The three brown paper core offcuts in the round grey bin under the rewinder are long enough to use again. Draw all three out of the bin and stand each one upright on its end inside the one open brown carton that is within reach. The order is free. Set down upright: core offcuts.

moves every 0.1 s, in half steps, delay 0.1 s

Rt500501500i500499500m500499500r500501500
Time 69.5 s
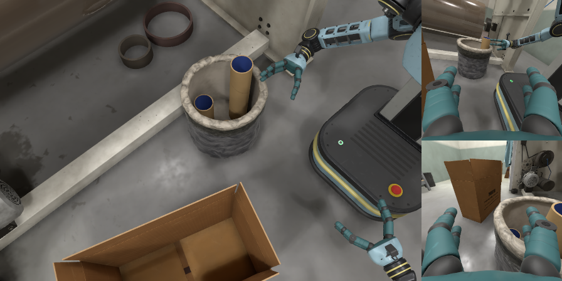C565 R551742414438515423422503563112t519434631i519566631m481566631r481434631e639686431 L597728295461516591588475541112t519566631i519434631m481434631r481566631e679691281

R490496480500498500500t500512500i500488500m500488500r500512500 L504498498
R473490448502494498500 L510496496
R455482415504492496500t500511500i500489500m500489500r500511500 L522492490
R444476393506490496500t500510499i500490499m500490499r500510499 L534488484
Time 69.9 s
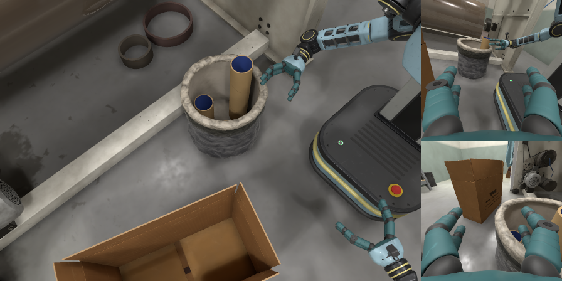C565 R549741410440516422421503561095t519445631i519556632m481556632r481444632e639686431 L598728295461516591588475541112t519566631i519434631m481434631r481566631e680691280

R438468383506488496500t500511500i500490500m500490500r500510500 L548484477
R438464377508488494500t500511500i500489500m500489500r500511500 L558480473
R438458377510488492500t500501500i500499500m500499500r500501500 L564478469
R438454377512490492500t500507500i500488500m500488500r500512500 L568476467
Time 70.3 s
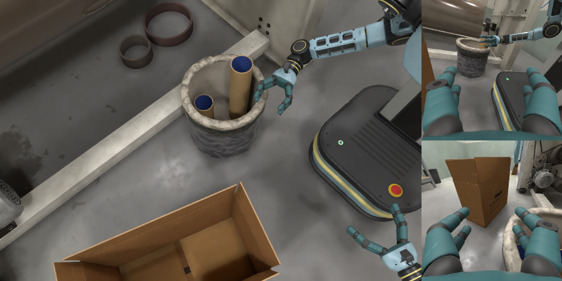C565 R540737391446520419417503556072t519457631i519545631m481545631r481455631e637688429 L605725291461516591587475542112t519566631i519434631m481434631r481566631e686690279

R440450379514492492500t500504500i500496500m500496500r500504500 L566478469
R442448379514492492500 L560478473
R444444379516492490500t500504499i500495499m500495499r500505499 L548482479
R446440379518494490500t500512498i500481497m500481497r500519497 L536488483
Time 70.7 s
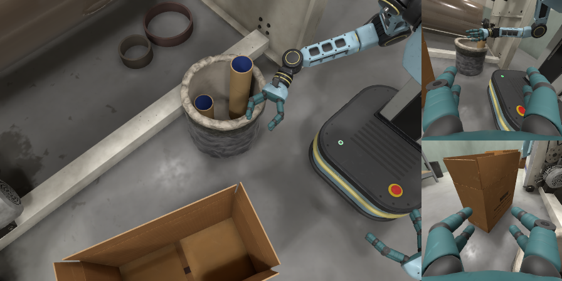C565 R530728368452531418414504551063t519461631i519540631m481540631r481460631e627692432 L616721286461516591587475542112t519566631i519434631m481434631r481566631e696688278

R448438379520496488500t500501500i500498500m500498500r500502500 L522492490
R448436379522498488500t500497500i500503500m500503500r500497500
R450434381524500488500t500493501
R450434381526502486500
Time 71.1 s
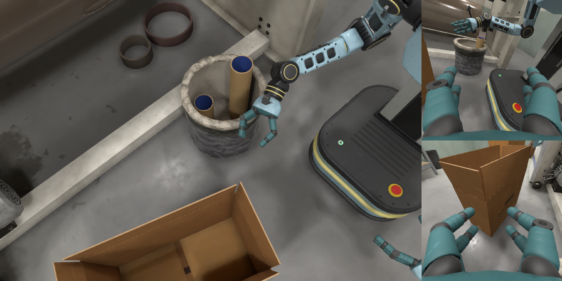C565 R523720351456541420413504549056t519463631i519535631m481535631r481465631e617695431 L619721285461516591588475542112t519566631i519434631m481434631r481566631e698687277

R452432381528504486500
R454434379530506484500
R458436379534508484500
R462438375534512482500
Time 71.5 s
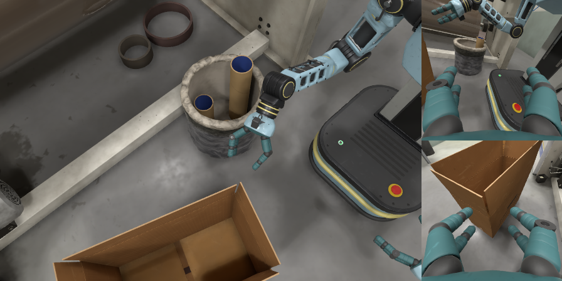C565 R516710331459557428414503551061t519461631i519538631m481538631r481462631e600700415 L619721285461516591588475541112t519566631i519434631m481434631r481566631e698687277

R466444370536516479500
R468452366536518479500
R472462364536522477500
R478474364534524478500
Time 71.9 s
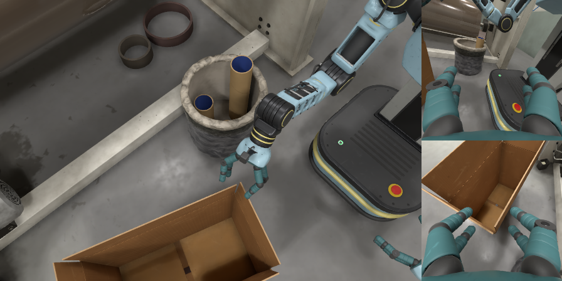C565 R510702307462576447420502560061t519461631i519538631m481538631r481462631e579693385 L619721285461516591588475541112t519566631i519434631m481434631r481566631e698687277

R482488370532526478500
R486502376528526478500
R493506406520522482500
R499506444
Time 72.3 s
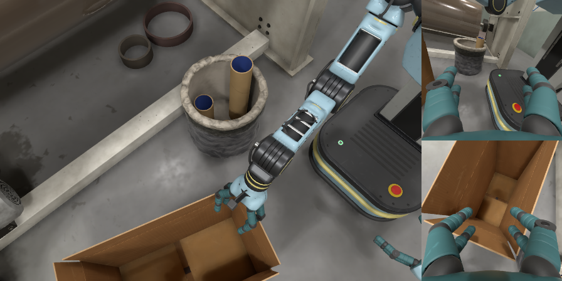C565 R507702289466587465429500570061t519461631i519538631m481538631r481462631e572680368 L619721285461516591588475541112t519566631i519434631m481434631r481566631e698687277

R502502476504506496500
R502502494
hold
hold
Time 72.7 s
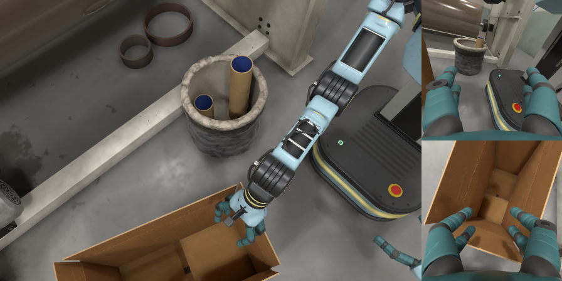C565 R507702284467589470432500573061t519461631i519538631m481538631r481462631e570671360 L619721285461516591588475541112t519566631i519434631m481434631r481566631e698687277

hold
hold
L502498502
hold
hold
L500498502
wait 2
R500530504t500505500i500495500m500495500r500505500
R502562504
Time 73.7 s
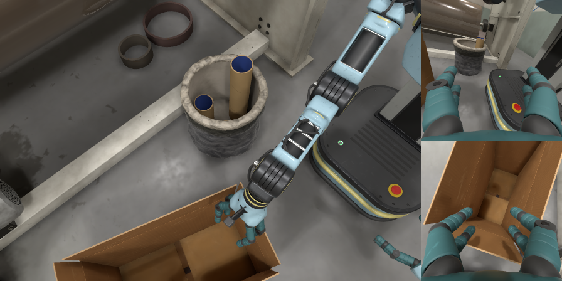C565 R507703284467589469432500573060t519461631i519538631m481538631r481462631e570672361 L619720285461515591588475541112t519566631i519434631m481434631r481566631e699687277

R510584510t500505500i500495500m500495500r500505500
R524580516498498500500t500505500i500495500m500495500r500505500
R552556525t500506499i500490499m500490499r500510499
R577530535t500503500i500497500m500497500r500503500
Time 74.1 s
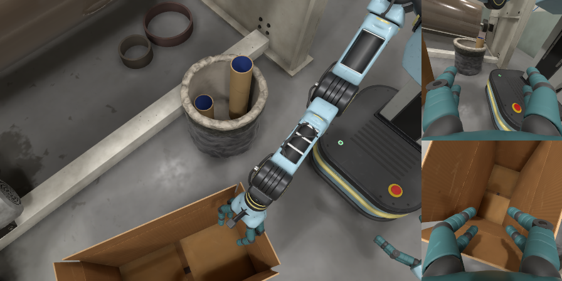C565 R509715286467589469431500573049t519467631i519533631m481533631r481467631e572675363 L619721285461515591588475541112t519566631i519434631m481434631r481566631e699687277

R591520539498500502500t500508499i500489498m500489498r500511498
R597526541t500499500i500502500m500502500r500497500
R591542539498500502500
R585558535498500502500
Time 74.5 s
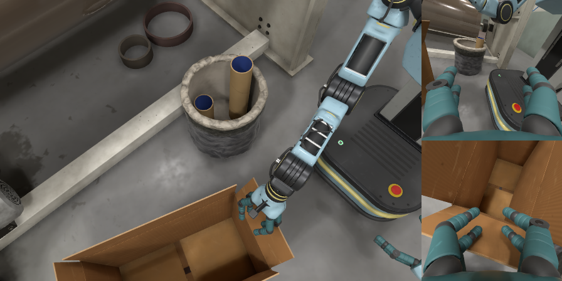C565 R523719292466588468431500573038t519472631i519526630m481526630r481473630e583687370 L619720285461515591588475541112t519566631i519434631m481434631r481566631e699687277

R570574531498500502500r500497501e555542551
R558586525498500502500e545532547
R540590517498500502500r500499501e533524540
R528578514498500502500e522516528
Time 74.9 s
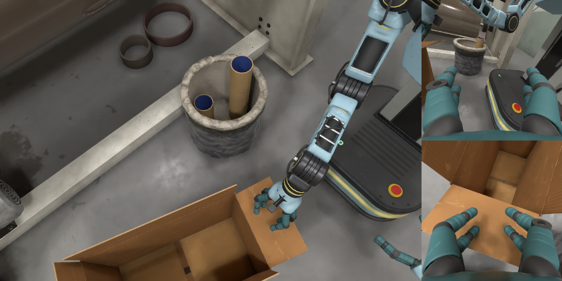C565 R535733297465587467431500573045t519469631i519530631m481530631r481469631e594695380 L619720285461515591588475541112t519566631i519434631m481434631r481566631e699687277

R514522510
R502456506500498500500
R482404500500496498500
R462380495502494498500
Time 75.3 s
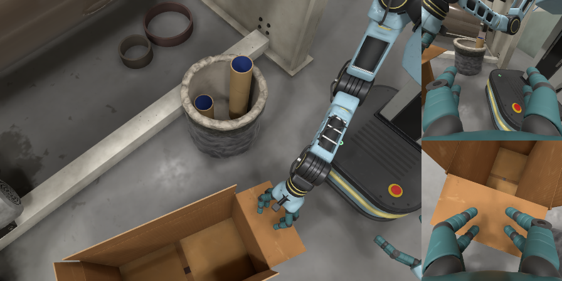C565 R536731298465587466431500572045t519469631i519530631m481530631r481468632e595696381 L619720285461515591588475541112t519566631i519434631m481434631r481566631e699687277

R440378489502494496500
R422384485504494496500
R408390485
R398396487504500496500
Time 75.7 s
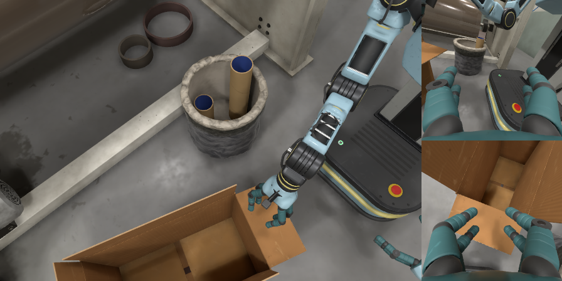C565 R526715296467588466428500570045t519469631i519530631m481530631r481468632e588692375 L619721285461515591588475541112t519566631i519434631m481434631r481566631e699687277

R394400496504508498500
R392402506502518498500
R394408520502528502500
R396420533504538504500
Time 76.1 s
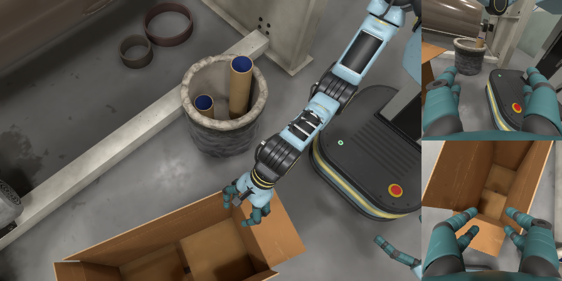C565 R509699295467590470432500573045t519469631i519530631m481530631r481468632e574680366 L619721285461516591588475541112t519566631i519434631m481434631r481566631e699687277

R401442541504544508500e444440491
R407470545506544510500
R425516539504538510500
R442552529504528510500
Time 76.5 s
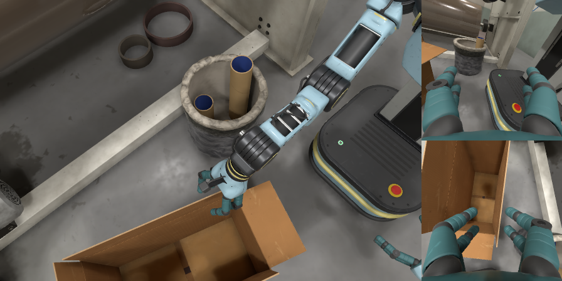C565 R493691301459589481451496587045t519469631i519530631m481530631r481468632e565670363 L619720285461516591588475541112t519566631i519434631m481434631r481566631e699687277

R466554518502518506500
R482536510
hold
hold
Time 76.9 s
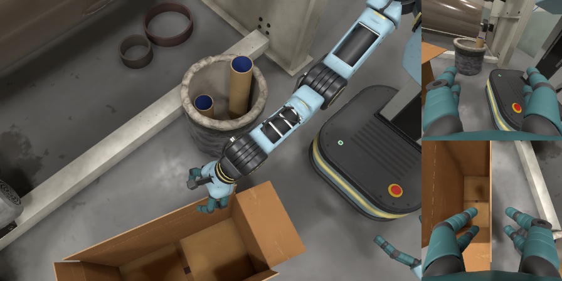C565 R487698303454588487460493591045t519469631i519530631m481530631r481468632e563668364 L619721285461516591588475541112t519566631i519434631m481434631r481566631e699687277

hold
hold
R496528500t500504501i500496501m500496501r500506500
R492560500
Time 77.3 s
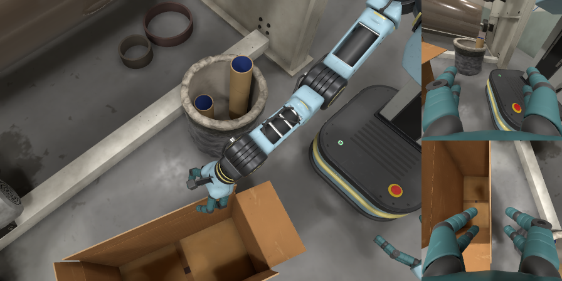C565 R487698303454588487460493591045t519469631i519530631m481530631r481469632e563669364 L619720285461516591588475541112t519566631i519434631m481434631r481566631e699687277

R486590502t500505500i500496500m500496500
R484600502t500502500
R486592500t500507499i500490498m500490498r500510498
R488576500t500501500i500499500m500499500r500502499
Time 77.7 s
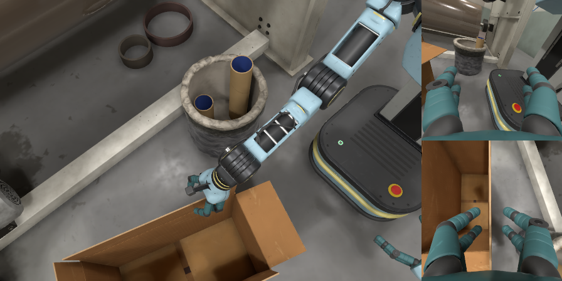C565 R484714303454588487460493592035t519474631i519525631m481525631r481475631e563669365 L619720285461516591588475541112t519566631i519434631m481434631r481566631e699687277

R494548500t500506498i500491498m500491498r500510497
R498526500t500499500i500502501m500502501r500498500
R500508500
Rt500503501i500497501m500497501r500502501
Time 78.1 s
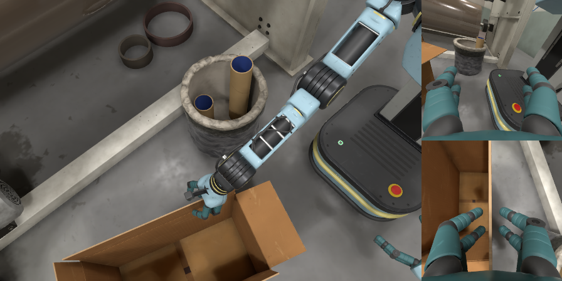C565 R483720303454588487460493591027t519478630i519521630m481521630r481480630e563668364 L619720285461516591588475541112t519566631i519434631m481434631r481566631e699687277

Rr500503501
hold
Rt500505500i500495500m500495500r500504500
Rt500505500i500495500m500495500r500505500
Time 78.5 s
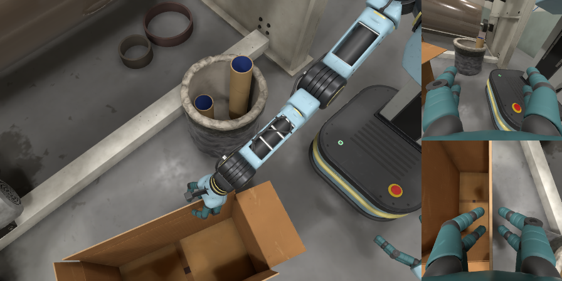C565 R483720303454588487460493591021t519481631i519518631m481518631r481481631e563668364 L619721285461516591588475541112t519566631i519434631m481434631r481566631e699687277

Rt500505500i500495500m500495500r500505500
Rt500505500i500495500m500495500r500505500
Rt500505500i500495500m500495500r500505500
Rt500505500i500495500m500495500r500505500
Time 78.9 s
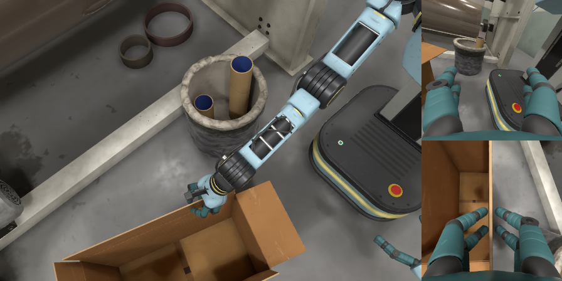C565 R483720303454588487460493591010t519487631i519513631m481513631r481487631e563668364 L619720285461516591588475541112t519566631i519434631m481434631r481566631e699687277

Rt500505500i500495500m500495500r500505500
Rt500505500i500495500m500495500r500505500
Rt500499500i500495500m500495500r500505500
Rt500505498i500493497m500493497r500507497
Rt500513493i500480489m500481489r500519489
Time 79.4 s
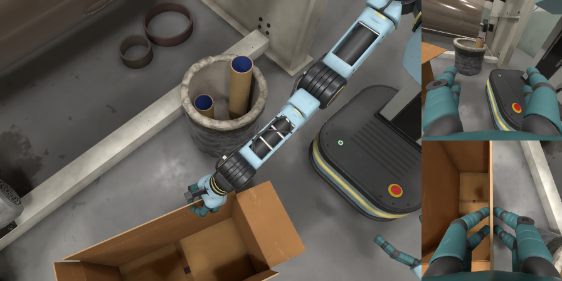C565 R483720303454588487460493591002t519490632i519508632m481508632r481491632e563668364 L619720285461516591588475541112t519566631i519434631m481434631r481566631e699687277

Rt500521488i500471480m500471480r500530480
Rt500522487i500469478m500469478r500532478
Rm500470479
R502490502i500470479
R502484504
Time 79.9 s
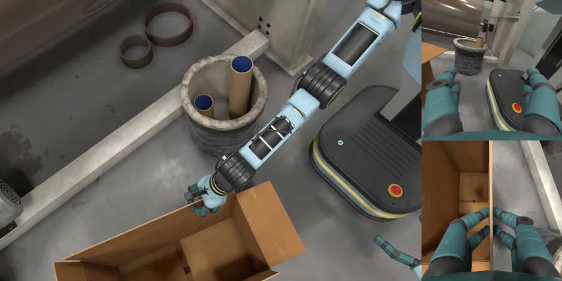C565 R483720303454588487460493591000t519493630i519506631m481506630r481492631e563668364 L619721285461516591588475541112t519566631i519434631m481434631r481566631e699687277

R508482514498498500500t500520488
R516486526500496500500
R529492546500494500500
R539492561500490502500
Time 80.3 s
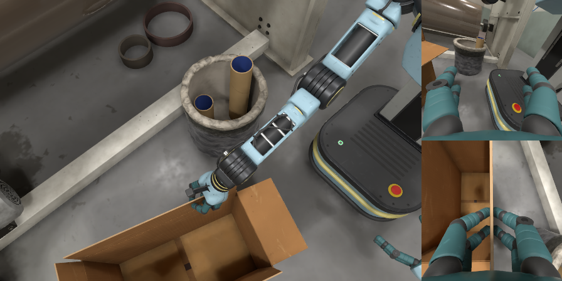C565 R484719305455588486459493591000t519493630i519506631m481506630r481492631e564671366 L619721285461516591588475541112t519566631i519434631m481434631r481566631e699687277

R549494577500488502500
R557496589500486500500e547582581
R561498595502484500500
R561500599502484500500
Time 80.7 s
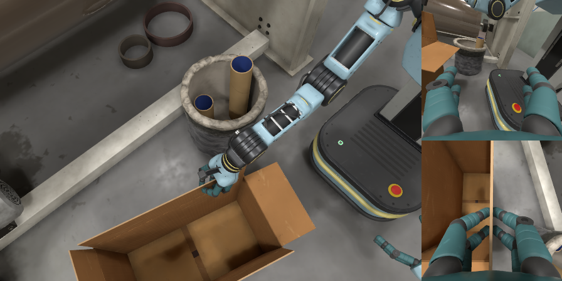C565 R493718319455588482453493588000t519493630i519507631m481506630r481492631e572687380 L619720285461515591588475541112t519566631i519434631m481434631r481566631e699687277

R563500599502484500500
R563500599502486500500
R563498597502488500500
R563498597500490500500
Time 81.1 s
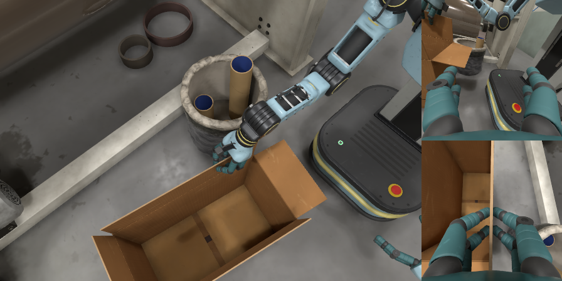C565 R502718333456588480447493584000t519493630i519507631m481506630r481492631e579694390 L619720285461515591588475541112t519566631i519434631m481434631r481566631e699687277

R563500597500490500500
R561500599500492500500e559520587
R561500599502492500500e559512587
R563498597502492500500
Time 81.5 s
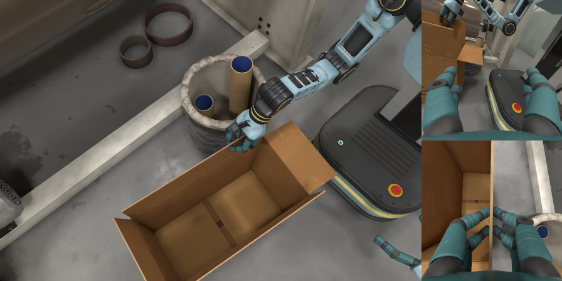C565 R513718351457588477442493581000t519493630i519507631m481506630r481492631e591700407 L619720285461515591588475541112t519566631i519434631m481434631r481566631e699687277

R563498597502492500500
R563498595500492500500
R557498589500492500500
R553498581500492500500
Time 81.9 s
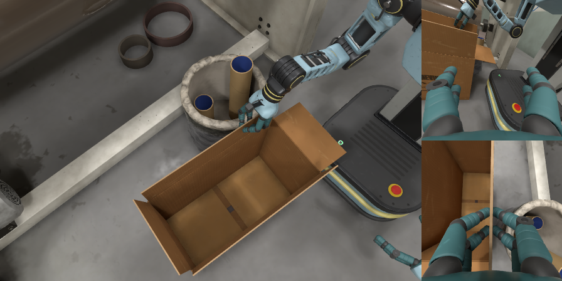C565 R523718366458588476439493579000t519493630i519507631m481506630r481492631e603699420 L619720285461516591588475541112t519566631i519434631m481434631r481566631e699687277

R543500567
R533500552502496500500
R520506532
R512512516t500519490i500469478r500531478
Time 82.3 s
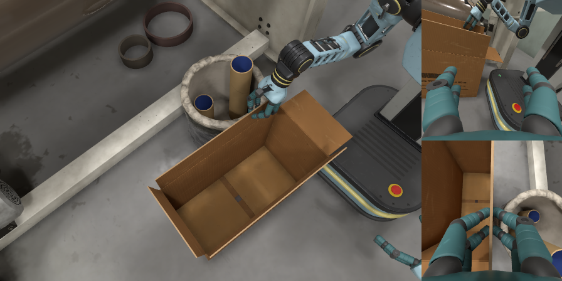C565 R528718375459588475437493578000t519493630i519507631m481506630r481492631e610698426 L619720285461516591588475541112t519566631i519434631m481434631r481566631e699687277

R504512508500498500500
R502508504
hold
hold
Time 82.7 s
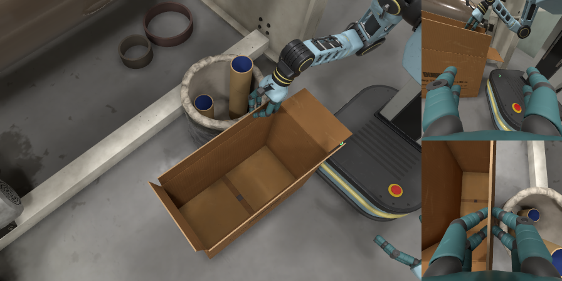C565 R529720376459588475437493577000t519492630i519506630m481506630r481492631e612697428 L619720285461516591588475541112t519566631i519434631m481434631r481566631e698687277

hold
R498500504498500498500
R494502508494500496500
R492504512492500494500e494498508
R492506512492500494500t500515492i500476485m500477486r500525485
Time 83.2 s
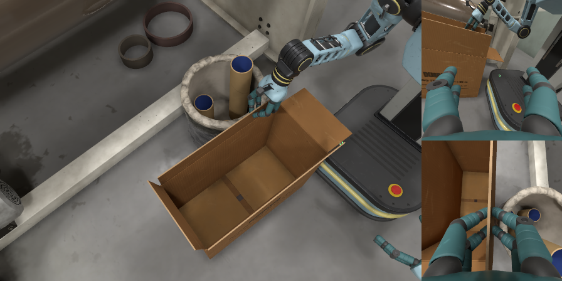C565 R528720377460588474437494577000t519492630i519506630m481506630r481492631e612697428 L619720285461516591588475541112t519566631i519434631m481434631r481566631e699687277

R494504510494500496500t500505498i500492496m500492496r500509496
Rt500499500i500501500m500501500r500499500
Rt500497500i500503500m500503500r500497500
Rt500495500i500505500m500505500r500495500
